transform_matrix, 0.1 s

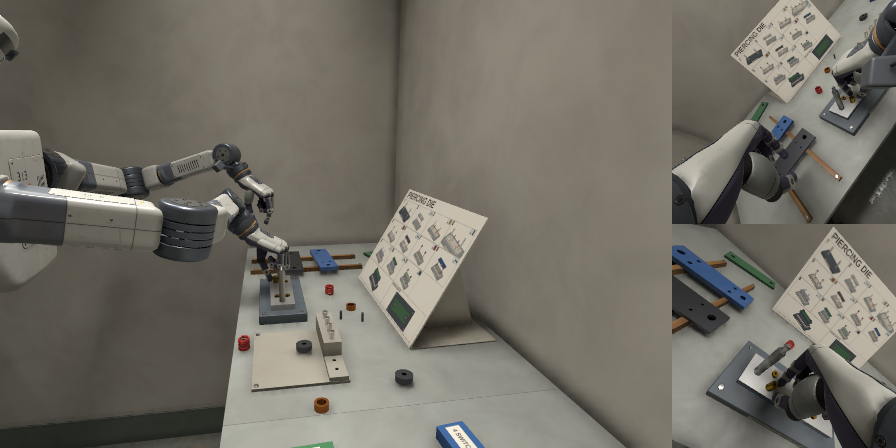R 597 133 838, 4 -1 -100, 99 -14 4, 3, tips 15 34 124, 15 60 127, 6 44 73, -10 39 63, -22 39 57. L 593 359 943, 0 0 -100, -88 47 0, 11, tips 15 -28 124, 15 -66 125, 6 -43 74, -10 -40 66, -21 -39 59. Base. Camera 431 -903 1209, 30 93 -22, 95 -31 0
right matrix: 0.141 0.989 0.043 0.597 0.990 -0.141 -0.005 0.133 0.001 0.043 -0.999 0.838; gripper: 0.003; thumb: 0.015 0.034 0.124; index: 0.015 0.060 0.127; middle: 0.006 0.044 0.073; ring: -0.010 0.039 0.063; little: -0.022 0.039 0.057
left matrix: -0.473 -0.881 -0.002 0.593 -0.881 0.473 -0.001 0.359 0.001 0.001 -1.000 0.943; gripper: 0.011; thumb: 0.015 -0.028 0.124; index: 0.015 -0.066 0.125; middle: 0.006 -0.043 0.074; ring: -0.010 -0.040 0.066; little: -0.021 -0.039 0.059
base: 0.000 0.000 0.000

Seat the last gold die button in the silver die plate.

right matrix: 0.142 0.989 0.043 0.598 0.990 -0.142 -0.006 0.134 0.001 0.043 -0.999 0.838; gripper: 0.008; thumb: 0.015 0.031 0.124; index: 0.015 0.064 0.125; middle: 0.006 0.044 0.074; ring: -0.010 0.039 0.064; little: -0.022 0.040 0.059
left index: 0.015 -0.065 0.125
